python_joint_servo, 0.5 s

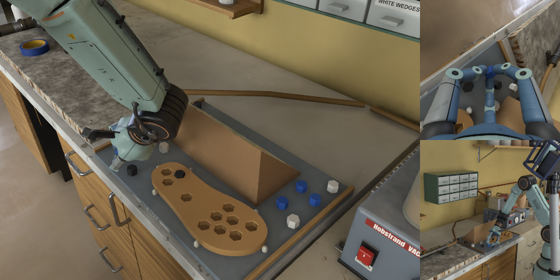R joints 15 22 123 62 53 -84, 403 61 46, 12 67 -73, 92 20 33, 15, tips 0 -14 144, 13 7 144, -15 8 145. Torso joints 271. Base. Camera 17 -454 554, 64 46 -62, 57 -82 -2
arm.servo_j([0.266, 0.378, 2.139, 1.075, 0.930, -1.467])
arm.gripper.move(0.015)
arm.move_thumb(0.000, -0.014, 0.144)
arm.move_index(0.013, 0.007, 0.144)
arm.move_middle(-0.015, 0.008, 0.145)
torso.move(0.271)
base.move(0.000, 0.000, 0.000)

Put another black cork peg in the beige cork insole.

arm.servo_j([0.329, 0.484, 2.133, 1.186, 1.054, -1.648])
arm.gripper.move(0.000)
arm.move_thumb(0.000, -0.003, 0.139)
arm.move_index(-0.010, 0.003, 0.132)
arm.move_middle(0.009, -0.004, 0.129)
